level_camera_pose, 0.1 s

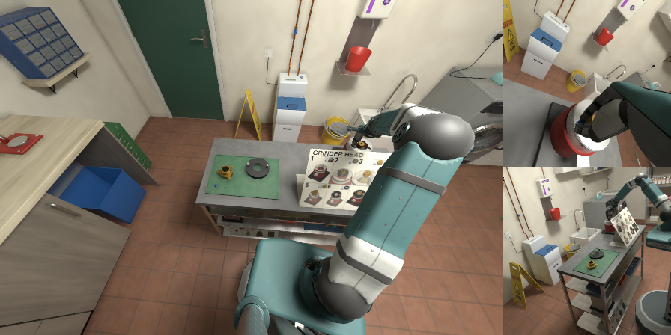R 512 618 580, 0 100 0, 50 0 87, 1, tips 16 35 124, 16 58 126, 6 44 64. Base. Camera 796, 0 82 57, 100 0 0
R628655395500600500550500587001t500500500i500500500m500500500 B500500500

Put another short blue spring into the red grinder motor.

R632655394500600500551500586000t501506498i501494498
